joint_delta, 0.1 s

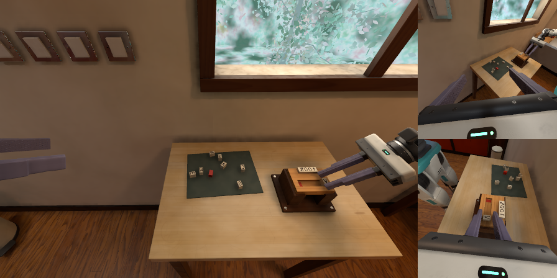R joints 96 79 -117 82 -38 73 -103, 412 -372 907, 2 71 -71, 100 -3 0, 31. L joints -10 51 48 131 -74 86 -4, 376 293 1108, 56 -65 -51, -61 -74 28, 128. Torso joints 375. Base. Camera 152 -4 1348, 72 -3 -70, -4 -100 0

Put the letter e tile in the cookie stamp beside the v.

R519513509521482504533500 L500499501500500501500500
